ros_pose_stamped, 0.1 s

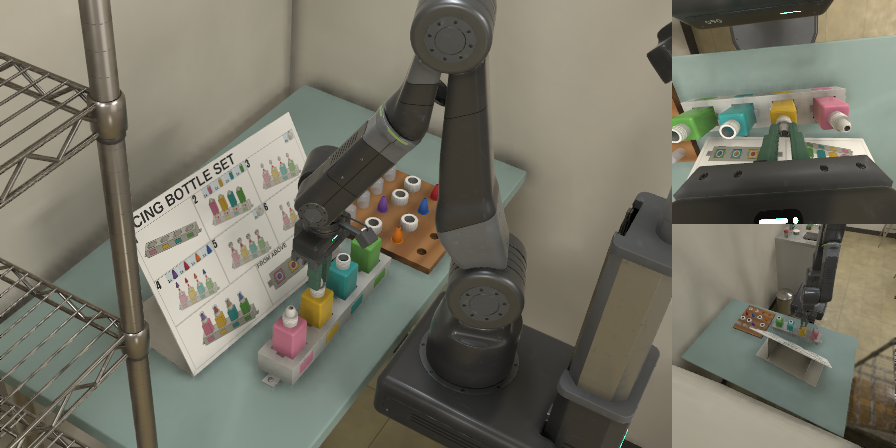R 339 29 135, 1 0 -100, 1 100 0, 15. Base. Camera -210 1024 1242, 35 -67 -65, -86 -51 6
pose: {position: {x: 0.3386, y: 0.0293, z: 0.1353}, orientation: {x: 0.006, y: 1.000, z: 0.001, w: 0.004}}
gripper: {position: 0.0150}
base: {forward: 0.0000, left: 0.0000, turn_left: 0.000}

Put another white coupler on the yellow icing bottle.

pose: {position: {x: 0.3380, y: 0.0295, z: 0.1341}, orientation: {x: 0.006, y: 1.000, z: 0.000, w: 0.003}}
gripper: {position: 0.0280}
base: {forward: -0.0002, left: 0.0001, turn_left: 0.000}
